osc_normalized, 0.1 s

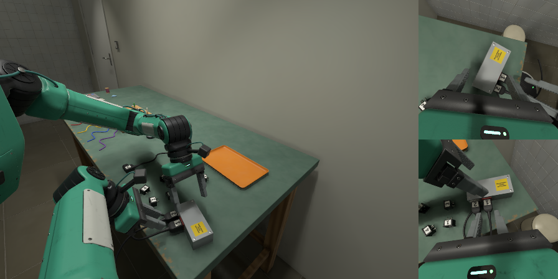R 436 100 71, 59 26 -76, 41 -91 0, 28. L 522 158 81, 21 -35 -91, -76 -65 7, 86. Camera 540 -264 510, 6 88 -48, 100 -6 2

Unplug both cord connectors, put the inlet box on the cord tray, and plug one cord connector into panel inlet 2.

[0.000, 0.000, 0.000, 0.000, 0.000, 0.000, 0.48, 0.012, -0.046, -0.027, 0.050, -0.002, -0.103, -0.56]
